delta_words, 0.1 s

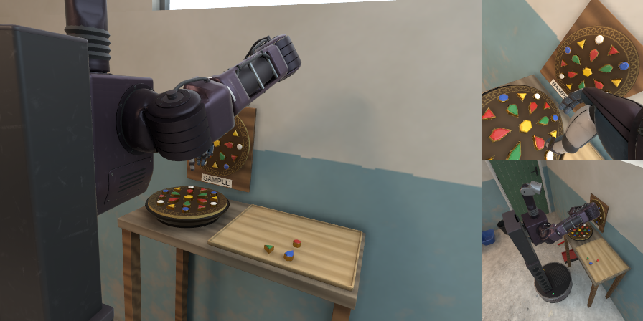R -120 251 885, 0 100 0, 25 0 97, 50, tips 13 8 104, 20 71 105, 6 71 105, -8 34 56, -18 33 50. Base. Camera 422, 2 25 97, 100 -7 0

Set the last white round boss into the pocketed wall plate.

done
